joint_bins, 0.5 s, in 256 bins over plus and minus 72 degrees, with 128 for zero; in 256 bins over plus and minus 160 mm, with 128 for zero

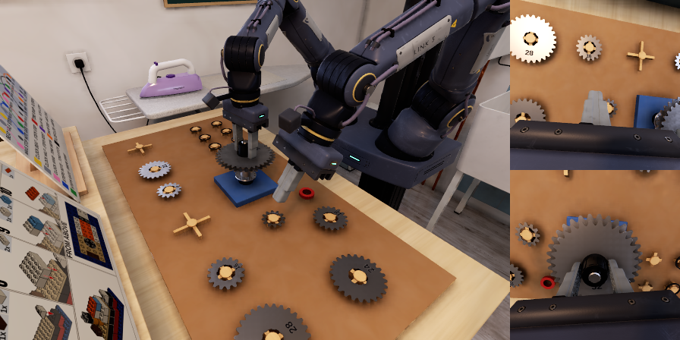R joints -18 53 15 65 -31 75 31, 553 2 127, 1 0 -100, 15 -99 0, 41. L joints -6 32 -7 84 -13 41 7, 610 216 153, 40 -12 -91, 1 -99 14, 0. Torso joints 508. Base. Camera 876 525 482, -46 -69 -56, -83 56 0

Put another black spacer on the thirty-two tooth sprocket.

128 128 128 128 128 128 128 118 128 128 128 128 128 128 128 1 128 128 128 128
